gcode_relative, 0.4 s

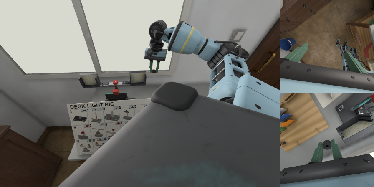R 367 -517 1132, -1 1 -100, 90 44 0, 24. L 347 478 1215, 0 0 -100, 0 -100 0, 110. Base. Head -49 43. Camera 76 -62 1441, 48 -55 -68, -75 -66 0

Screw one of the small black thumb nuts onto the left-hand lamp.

T1 G91 G1 X70.0 Y60.0 Z11.0 A-0.1 B-0.3 C10.9 S0.0
